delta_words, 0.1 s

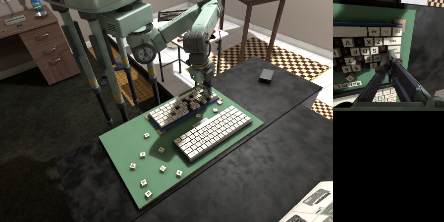R 113 574 695, 20 97 13, 81 -24 54, 0. Base. Camera 635, -7 69 72, 100 10 0

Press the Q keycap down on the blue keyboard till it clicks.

R down 9 tipaway 1 tipright 2 B500500500
